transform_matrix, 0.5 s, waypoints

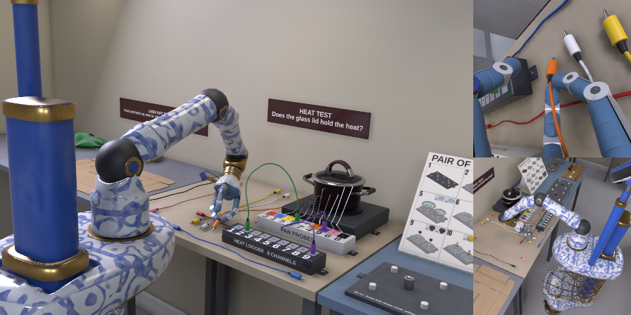R 434 -58 33, -77 -24 -59, 56 17 -81, 26, tips 0 -47 147, 7 4 147, -7 5 147. Base. Camera -822 -814 590, 84 48 -24, 50 -87 4
matrix: -0.291 0.562 -0.774 0.434 0.957 0.171 -0.236 -0.058 -0.001 -0.809 -0.587 0.033; gripper: 0.026; thumb: 0.000 -0.047 0.147; index: 0.007 0.004 0.147; middle: -0.007 0.005 0.147
base: 0.000 0.000 0.000

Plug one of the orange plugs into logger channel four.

matrix: -0.291 0.562 -0.774 0.434 0.957 0.171 -0.236 -0.058 -0.001 -0.809 -0.588 0.033; gripper: 0.002; thumb: 0.000 -0.010 0.146; middle: -0.007 0.004 0.147
